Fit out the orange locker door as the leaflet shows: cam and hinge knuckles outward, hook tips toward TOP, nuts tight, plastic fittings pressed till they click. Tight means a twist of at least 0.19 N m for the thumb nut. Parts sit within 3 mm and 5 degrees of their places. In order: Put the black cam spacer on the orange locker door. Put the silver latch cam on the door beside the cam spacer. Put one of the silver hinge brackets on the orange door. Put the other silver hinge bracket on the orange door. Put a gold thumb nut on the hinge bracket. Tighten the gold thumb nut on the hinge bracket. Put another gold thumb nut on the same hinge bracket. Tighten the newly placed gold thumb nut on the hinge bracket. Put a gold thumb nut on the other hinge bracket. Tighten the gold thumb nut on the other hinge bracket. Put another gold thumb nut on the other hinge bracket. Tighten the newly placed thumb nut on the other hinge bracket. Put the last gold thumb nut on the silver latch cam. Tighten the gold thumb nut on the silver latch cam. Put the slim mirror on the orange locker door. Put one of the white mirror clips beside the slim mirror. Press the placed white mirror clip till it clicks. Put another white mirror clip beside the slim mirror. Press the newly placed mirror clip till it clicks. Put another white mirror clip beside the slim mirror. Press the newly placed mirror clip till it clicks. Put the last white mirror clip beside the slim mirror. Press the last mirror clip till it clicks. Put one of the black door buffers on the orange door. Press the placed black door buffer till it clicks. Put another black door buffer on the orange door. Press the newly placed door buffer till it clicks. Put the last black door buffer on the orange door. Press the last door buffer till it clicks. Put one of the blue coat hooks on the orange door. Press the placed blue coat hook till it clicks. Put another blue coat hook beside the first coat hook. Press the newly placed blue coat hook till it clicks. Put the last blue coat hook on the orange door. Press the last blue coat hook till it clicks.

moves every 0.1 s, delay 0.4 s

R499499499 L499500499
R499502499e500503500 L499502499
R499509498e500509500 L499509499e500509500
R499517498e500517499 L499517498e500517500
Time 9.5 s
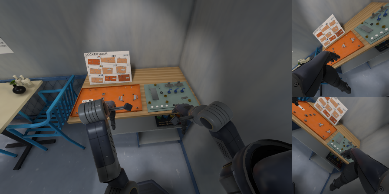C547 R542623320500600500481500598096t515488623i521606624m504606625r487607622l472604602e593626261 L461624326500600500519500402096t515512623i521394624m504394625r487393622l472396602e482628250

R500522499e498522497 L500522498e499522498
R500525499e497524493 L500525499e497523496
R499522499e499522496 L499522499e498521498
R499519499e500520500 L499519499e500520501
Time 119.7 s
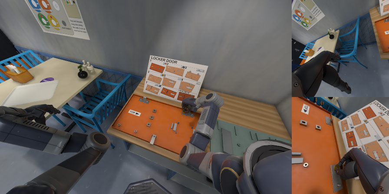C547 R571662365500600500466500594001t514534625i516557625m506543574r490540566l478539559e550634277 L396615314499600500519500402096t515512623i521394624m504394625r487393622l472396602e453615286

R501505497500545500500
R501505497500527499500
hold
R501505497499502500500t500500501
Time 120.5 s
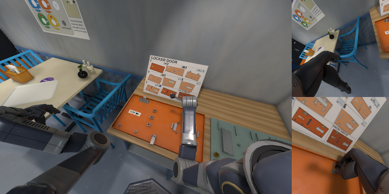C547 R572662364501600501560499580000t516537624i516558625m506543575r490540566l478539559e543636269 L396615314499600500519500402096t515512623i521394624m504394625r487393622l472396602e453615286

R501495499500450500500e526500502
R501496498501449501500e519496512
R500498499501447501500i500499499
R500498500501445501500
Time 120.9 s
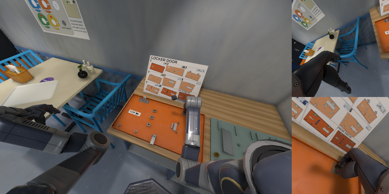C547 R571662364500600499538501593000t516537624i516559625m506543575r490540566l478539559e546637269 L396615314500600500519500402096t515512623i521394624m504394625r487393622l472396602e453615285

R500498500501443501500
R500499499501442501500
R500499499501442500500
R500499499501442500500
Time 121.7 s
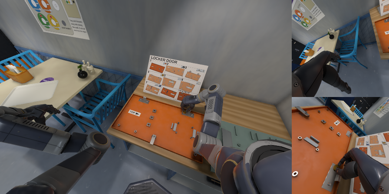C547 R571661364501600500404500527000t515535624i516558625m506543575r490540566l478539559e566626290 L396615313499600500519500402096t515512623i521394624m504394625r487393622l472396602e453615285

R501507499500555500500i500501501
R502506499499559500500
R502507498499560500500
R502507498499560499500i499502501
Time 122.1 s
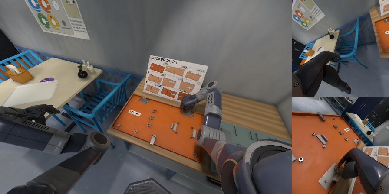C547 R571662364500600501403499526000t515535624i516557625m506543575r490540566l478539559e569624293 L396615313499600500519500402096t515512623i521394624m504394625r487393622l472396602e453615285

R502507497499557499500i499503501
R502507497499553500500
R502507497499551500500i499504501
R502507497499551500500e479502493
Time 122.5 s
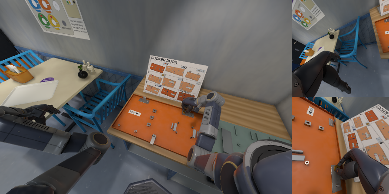C547 R571662365500600501449499586000t515535624i516556625m506543574r490540566l478539559e560633279 L396615314499600500519500402096t515512623i521394624m504394625r487393622l472396602e453615286

R502506497500549500500e478499502
R501501497500532500500
R502497497499510500500
R503496498499483500500e509501498
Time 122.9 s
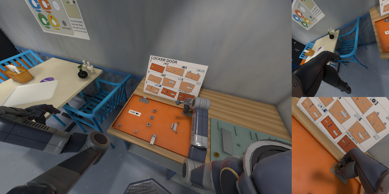C547 R571662365500600500526500597000t515535624i516557625m506543574r490540566l478539559e552637268 L396615314499600500519500402096t515512623i521394624m504394625r487393622l472396602e453615286

R502496499500460500500i500500499e522502495
R502498499501451500500i500499499e527500498
R501499499501450500500i500499500
R500499499500448501500
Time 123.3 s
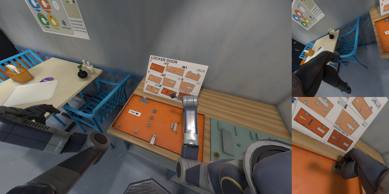C547 R571661364500600499555501584002t515535624i515560626m506543575r490540566l478539559e546637269 L396615313499600500519500402096t515512623i521394624m504394625r487393622l472396602e453615285

R499499500500445501500
R500499500501443500500
R500499499501442500500
R500498499501442501500
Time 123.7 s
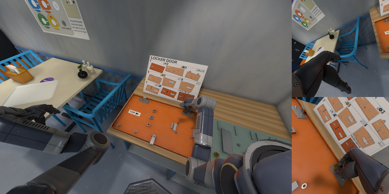C547 R571661364501600499485501599001t515535624i516559626m506543575r490540566l478539559e555637269 L396615313499600500519500402096t515512623i521394624m504394625r487393622l472396602e453615285

R500498499500442501500
R501501498500453500500
R500507498500477500500
R499509498500505500500
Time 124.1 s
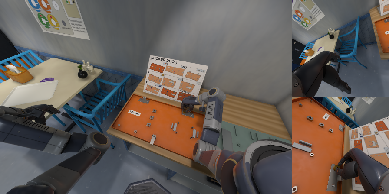C547 R571661364500600500409500542001t515535624i516559626m506543574r490540566l478539559e569626288 L396615313499600500519500402096t515512623i521394624m504394625r487393622l472396602e453615285

R500506498500534499500
R500506498500553500500t500501500i500501500
R501506498500559500500
R501506498499559500500t501501500i500502500
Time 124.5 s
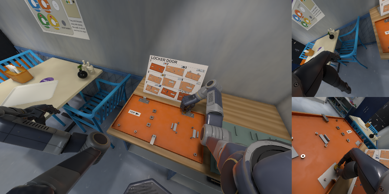C547 R571662364500600500400500506000t515535624i516557626m506543574r490540566l478539559e573619296 L396615313499600500519500402096t515512623i521394624m504394625r487393622l472396602e453615285

R501506498499559500500t502501500
R501506498500558500500
R501505497500554500500i499502501
R501505497500551500500
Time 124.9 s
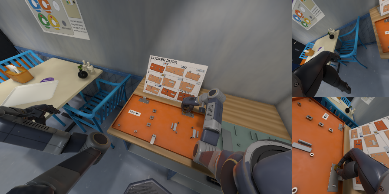C547 R571662365500600500429500570000t514535624i516557625m506543575r490540566l478539559e566630283 L396615314499600500519500402096t515512623i521394624m504394625r487393622l472396602e453615286

R501505498500551500500t502500500e483503492
R501506498499550500500t502500500e482500502
R501505497500536500500
R501505497500516499500
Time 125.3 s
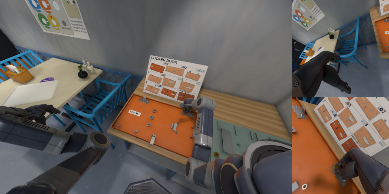C547 R571662365500600500503500600000t514536624i516558625m506543575r490540566l478539559e556637269 L396615314499600500519500402096t515512623i521394624m504394625r487393622l472396602e453615286

hold
hold
R502500498499479501500e513502494
R502496499499456501500e525501493
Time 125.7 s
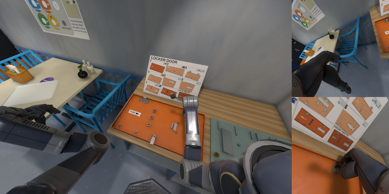C547 R571662364501600501559499581000t516536624i516558625m506543574r490540566l478539559e550637269 L396615314499600500519500402096t515512623i521394624m504394625r487393622l472396602e453615285

R501495499500447500500t500499500e531499498
R500496499501446500500t499499500e534495506
R501498499501444501500i500499500e532491516
R501498499501443501500
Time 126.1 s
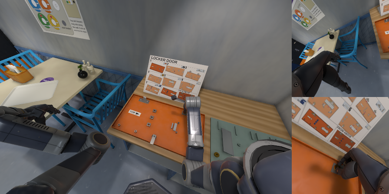C547 R572662364500600499530501595000t516536624i516559626m506543574r490540566l478539559e555637267 L396615313499600500519500402096t515512623i521394624m504394625r487393622l472396602e453615285

R500498499501442501500
R500498500501442501500
R500498500500442500500
R499499499500443500500
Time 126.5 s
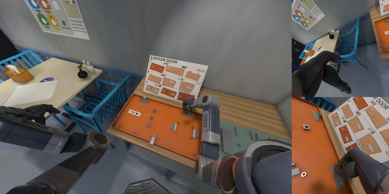C547 R571661364501600499448501586001t515535624i516559626m506543574r490540566l478539559e568634274 L396615313499600500519500402096t515512623i521394624m504394625r487393622l472396602e453615285

R499502498501460501500
R499507498
R499508497500514500500
R500506498499541499500
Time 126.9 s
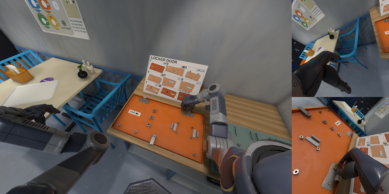C547 R571661364501600500401501514000t515535624i516558626m506543574r490540566l478539559e580620291 L396615313499600500519500402096t515512623i521394624m504394625r487393622l472396602e453615285

R501506498499556499500i500501500
R501506498500559500500
R502506498500560500500i500502500
R501506498499560500500
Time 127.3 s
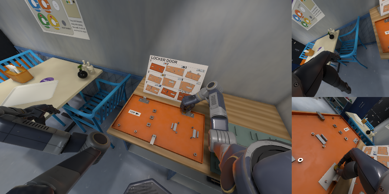C547 R571662364500600501402500518000t515535624i516557626m506543574r490540566l478539559e580619292 L396615313499600500519500402096t515512623i521394624m504394625r487393622l472396602e453615285

R501506498499557500500t500501500
R501505497500552500500
R501505497500550500500t501500501
R501505497499550500500
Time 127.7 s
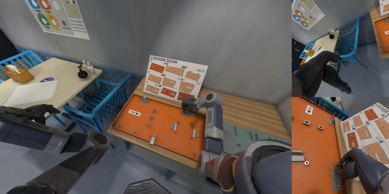C547 R571662365500600500451500587000t515536624i516558625m506543575r490540566l478539559e569633275 L396615314499600500519500402096t515512623i521394624m504394625r487393622l472396602e453615286

R501505497499547500500
R501500498500531500500i499500500
R501496498500510500500
R502495499500484500500t501498500
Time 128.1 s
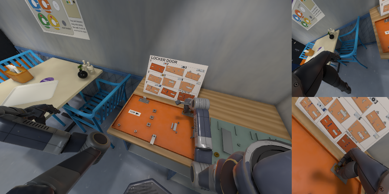C547 R571662365500600500536500593000t515537624i516559625m506543575r490540566l478539559e559637267 L396615314499600500519500402096t515512623i521394624m504394625r487393622l472396602e453615286

R501496499500462500500t500499500i500499500
R501497499501451500500e516499495
R501498499501447500500e530495502
R501500499500445500500
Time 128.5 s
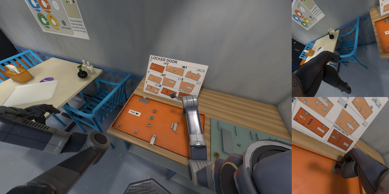C547 R571661364500600499549501587001t515536625i516559625m506543575r490540566l478539559e558637267 L396615313499600500519500402096t515512623i521394624m504394625r487393622l472396602e453615285

R501500499500443500500
R500499500501442501500
R500498499500442501500
R500498499500442501500
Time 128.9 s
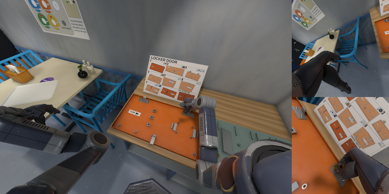C547 R571661364501600499473501596001t515535625i516558626m506543574r490540566l478539559e568635269 L396615313499600500519500402096t515512623i521394624m504394625r487393622l472396602e453615286

R499499499500441501500
R499501499501455500500
R499506498501479500500
R500508497500508500500e501506492
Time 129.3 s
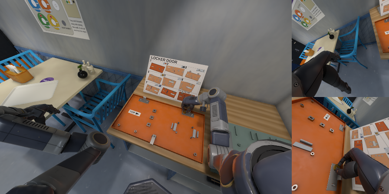C547 R571661364501600500413501550001t515535625i516558626m506543574r490540566l478539559e578628279 L396615313499600500519500402096t515512623i521394624m504394625r487393622l472396602e453615285

R500506497499537500500
R500506498499554500500
R501506498499558500500
R501506498500559500500t502501499
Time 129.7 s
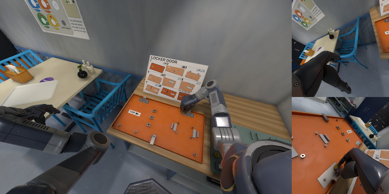C547 R571662364500600501400500502001t515535625i516558625m506543574r490540566l478539559e584616293 L396615313499600500519500402096t515512623i521394624m504394625r487393622l472396602e453615285

R500506498500560500500
R500506498499559500500t503501499
R501505498499558500500e462512482
R501505498500556500500e461507491
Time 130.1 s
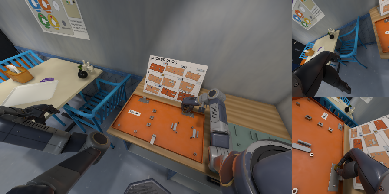C547 R571662365500600500430500571000t514535625i516558625m506543574r490540566l478539559e578629279 L396615314499600500519500402096t515512623i521394624m504394625r487393622l472396602e453615286

R501505497500554500500t501500501e471503499
R502505497499547500500i500502501e484500506
R502505497500528499500
R502505497500511499500
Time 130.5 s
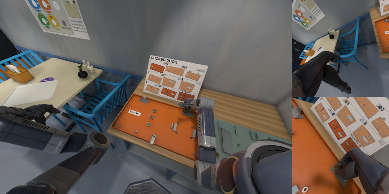C547 R571662365500600500509500600000t515536624i516557625m506543574r490540566l478539559e563637267 L396615314499600500519500402096t515512623i521394624m504394625r487393622l472396602e453615286

R502505497499503500500
R502505497t500499500
R502504497499496500500
R502500497499477500500i499502500
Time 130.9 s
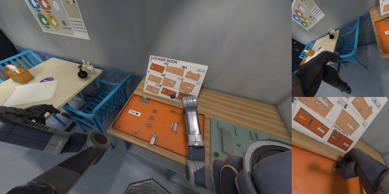C547 R571662365501600501559499580000t516536624i516558626m506543574r490540566l478539559e555637268 L396615314499600500519500402096t515512623i521394624m504394625r487393622l472396602e453615285

R501496498499459501500t499499500e516501493
R501495500500450501500i499501500e530497497
R502496500501446500500e539493504
R501498498501444500500i500499500e539489512
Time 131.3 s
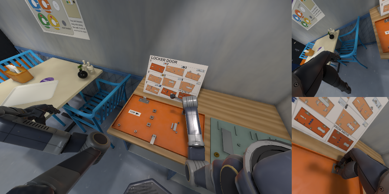C547 R571662364501600500553500585000t516536624i516558626m506543574r490540566l478539559e555637268 L396615314499600500519500402096t515512623i521394624m504394625r487393622l472396602e453615285

R501499498501443501500
R501498500501443501500
R500498500501442501500
R500498499500442501500
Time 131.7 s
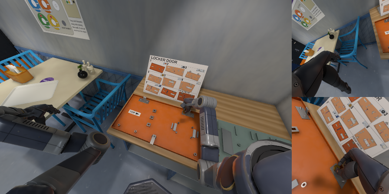C547 R571661364501600499479501598001t515535624i516559626m506543575r490540566l478539559e566636267 L396615313499600500519500402096t515512623i521394624m504394625r487393622l472396602e453615285

R500498499500443500500
R499501499501460500500
R499507498
R499508497500514500500
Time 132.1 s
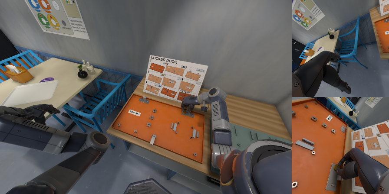C547 R571662364500600500411500545001t515535624i516558626m506543574r490540566l478539559e581627280 L396615313499600500519500402096t515512623i521394624m504394625r487393622l472396602e453615285

R500506498500541500500
R501506498500556500500t500501500
R501506498499559500500
R501506498499559500500
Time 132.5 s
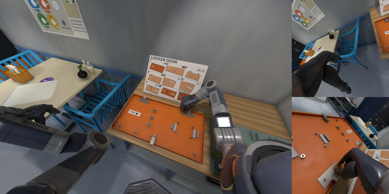C547 R571662364500600501400500510000t515535624i516557625m506543574r490540566l478539559e585618291 L396615313499600500519500402096t515512623i521394624m504394625r487393622l472396602e453615285

R501506498499560500500
R500505498499559500500t501500500
R501505498500557500500e463511483
R501505498500555500500e462507493
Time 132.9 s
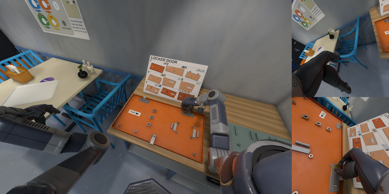C547 R571662365500600500442500581000t514536624i516558625m506543574r490540566l478539559e574632273 L396615314499600500519500402096t515512623i521394624m504394625r487393622l472396602e453615286

R501506497499554500500e473503502
R501503497500545500500t502501500i500501500
R501498497500524500500
R502495498499500500500
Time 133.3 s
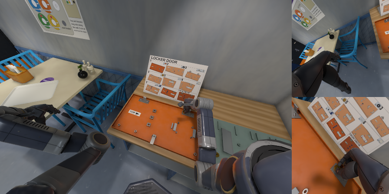C547 R571663365500600500513500599000t515535624i516558625m506543574r490540566l478539559e563637266 L396615314499600500519500402096t515512623i521394624m504394625r487393622l472396602e453615286

R502495499500474500500t500499500
R501497499501456500500t499499500
R500498499501449500500e523497498
R501498500501446500500e538493506
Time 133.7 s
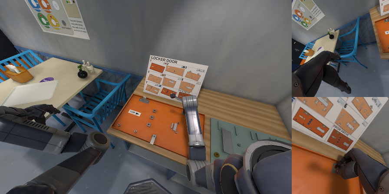C547 R571662364500600499556501583000t516536624i516559625m506543575r490540566l478539559e556637268 L396615313499600500519500402096t515512623i521394624m504394625r487393622l472396602e453615285

R502500499500444500500
R501500499500443500500
R500498499501442501500
R500498499500442501500
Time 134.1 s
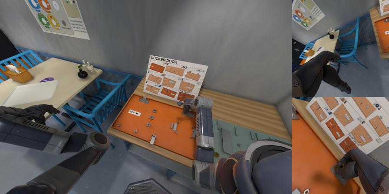C547 R571661364500600499496501600001t515535624i516558625m506543575r490540566l478539559e561637267 L396615313499600500519500402096t515512623i521394624m504394625r487393622l472396602e453615286

R500498499500442500500
R500499499500445501500
R500503499500465501500
R499508498501490500500
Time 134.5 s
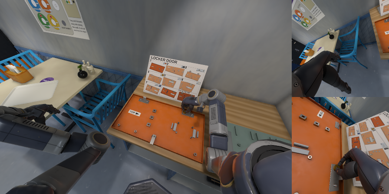C547 R571661364501600500420500561001t515535624i516558625m506543575r490540566l478539559e576630277 L396615313499600500519500402096t515512623i521394624m504394625r487393622l472396602e453615285

R499507497501520500500
R501507497499545499500
R502507498499556499500
R501506499500559500500
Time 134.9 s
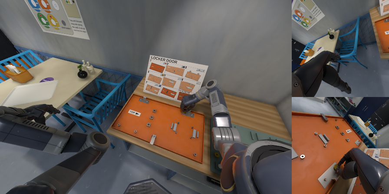C547 R571662364499600501400499501000t515535624i516557625m506543575r490540566l478539559e583616293 L396615313499600500519500402096t515512623i521394624m504394625r487393622l472396602e453615285

R501506498500560500500i499501501
R502506498499560500500
R501505498499558500500i499502501e465514475
R501505498500555500500t502500501e463510484
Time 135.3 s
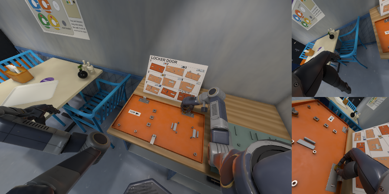C547 R571663365500600501428500569000t514535624i516557625m506543575r490540566l478539559e575630277 L396615314499600500519500402096t515512623i521394624m504394625r487393622l472396602e453615286

R502505497500554500500e465506493
R502505497499554500500e471502503
R502505497500543499500e482499507
R502505497500521499500i499502501
